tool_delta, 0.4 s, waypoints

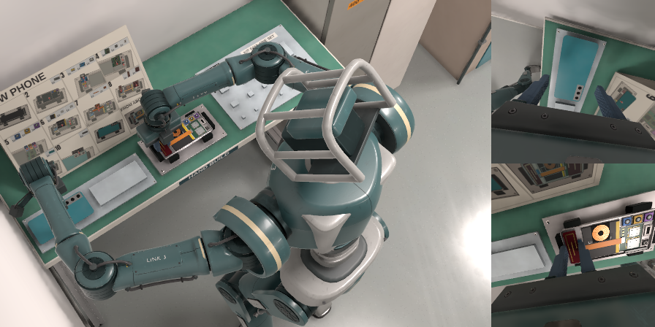R -167 1684 885, 1 100 1, 81 -1 59, 21. L -423 1648 677, 0 100 0, -59 0 80, 88. Base. Camera 1725, 3 90 44, 100 -4 0

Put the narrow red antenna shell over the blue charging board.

R500500500500500500515
